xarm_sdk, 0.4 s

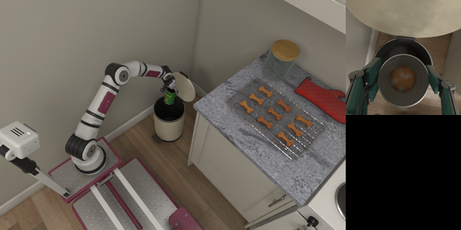R 504 -695 543, 5 -28 -96, -98 -21 1, 74. Camera -280 -7 1872, 40 -36 -85, -65 -76 2
arm.set_servo_cartesian([504.2, -694.6, 543.4, 179.6, -16.3, -77.7])
arm.set_gripper_position(522)

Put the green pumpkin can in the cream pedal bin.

arm.set_servo_cartesian([503.4, -694.2, 503.9, 179.6, -16.3, -77.7])
arm.set_gripper_position(454)
